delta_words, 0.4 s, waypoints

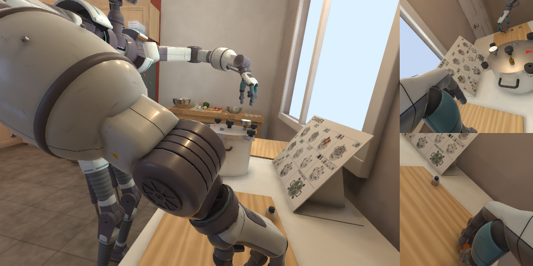R 95 311 249, -1 100 1, 98 0 19, 9, tips 21 42 153, 34 69 155, 9 75 155. L 275 63 1115, -1 100 0, -45 0 89, 37, tips 21 -19 154, 21 -97 155, 9 -55 93. Base. Camera 1213, 2 24 97, 100 -8 0

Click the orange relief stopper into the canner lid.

R up 4 close 9t501510498i499498499m500496498 L right 0 close 1t500500500i500500500m500500500 B500500500
